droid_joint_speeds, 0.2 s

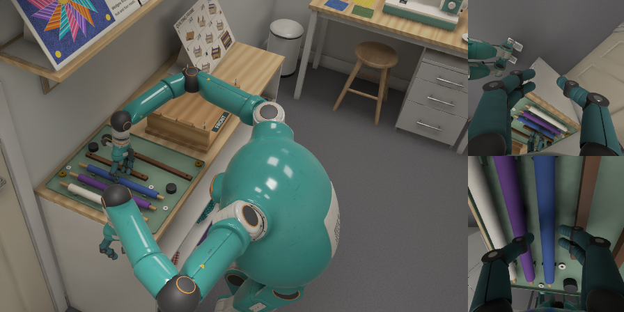R joints 106 48 -84 86 -83 72 -21, 549 -72 51, 2 13 -99, -16 -98 -13, 38, tips 0 -28 145, 12 27 147, -12 27 146. L joints 149 107 -113 128 -68 92 76, 348 340 217, 0 0 -100, 87 50 -1, 33, tips 0 26 145, 12 -25 146, -12 -25 146. Torso joints 430. Base. Camera -52 1061 1403, 12 -70 -70, -96 -25 8

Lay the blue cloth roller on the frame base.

[-0.10, -0.05, -0.04, -0.05, -0.08, -0.10, -0.01, 0.70, 0.000, 0.000, 0.000, 0.000, 0.000, 0.000, 0.000, 0.000, 0.000, 0.00, 0.00, 0.00, 0.00, 0.00, 0.00, 0.00, 0.73, 0.000, 0.000, 0.000, 0.000, 0.000, 0.000, 0.000, 0.000, 0.000, 0.000, 0.000, 0.000, 0.00]
